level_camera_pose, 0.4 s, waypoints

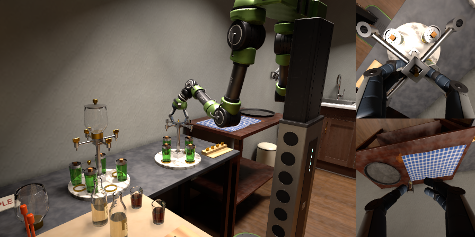R 761 116 1880, -33 87 37, -75 0 -66, 34, tips 0 -26 146, 12 25 147, -12 25 146. L 11 373 1419, -4 99 -11, -99 -3 14, 36, tips 0 27 145, 12 -27 146, -12 -23 146. Base. Camera 608, 0 23 97, 100 -2 0
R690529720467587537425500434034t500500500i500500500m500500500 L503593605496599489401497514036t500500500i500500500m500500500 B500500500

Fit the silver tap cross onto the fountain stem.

R675540710465590527438499422034i500501500m500500501 L502591605496599489401497514050t500508500i500493500m500490500
